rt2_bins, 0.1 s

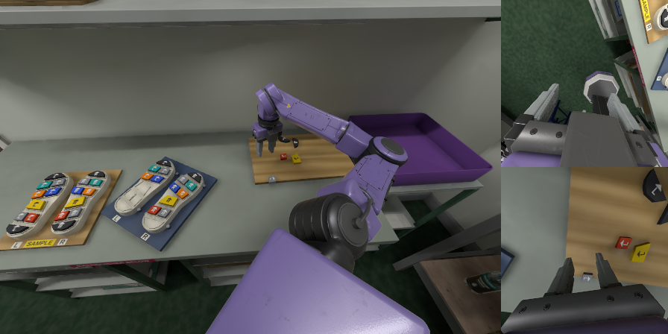R 354 -515 933, 1 1 -100, -49 -87 -1, 41. L 484 332 1131, 0 0 -100, 0 -100 0, 94. Base. Head -54 48. Camera 96 -64 1417, 39 -54 -75, -81 -59 0

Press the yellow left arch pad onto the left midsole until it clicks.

0 115 114 127 128 128 118 143 128 128 128 128 128 128 0 128 128 128 128 128
